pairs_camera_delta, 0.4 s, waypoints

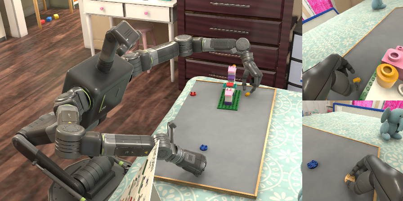R 172 251 1512, 18 51 84, 96 8 -26, 6, tips 16 31 124, 16 60 125, 6 45 63, -10 42 56, -22 41 51. L 479 -55 1984, -20 94 27, -66 -33 67, 14, tips 15 -26 124, 16 -67 125, 6 -43 74, -10 -40 66, -21 -39 60. Base. Camera 1000, -5 -87 -49

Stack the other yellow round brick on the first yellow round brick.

R: position x=+0 y=+3 z=+3 rotation rx=+0.0 ry=-0.2 rz=+0.1 grip=-6 thumb thumb_x=+0 thumb_y=+12 thumb_z=-3 index index_x=+1 index_y=-10 index_z=-3 middle middle_x=+0 middle_y=+0 middle_z=+0 ring ring_x=+0 ring_y=+0 ring_z=+0 little little_x=+1 little_y=-1 little_z=+1 | L: position x=+1 y=+9 z=+5 rotation rx=+0.0 ry=+0.6 rz=+0.4 grip=+2 thumb thumb_x=+0 thumb_y=+1 thumb_z=+1 index index_x=+0 index_y=-2 index_z=+0 middle middle_x=-1 middle_y=+0 middle_z=+1 ring ring_x=+0 ring_y=+0 ring_z=+1 little little_x=+0 little_y=+0 little_z=+0 | base forward=+0 left=+0 turn_left=+0.0
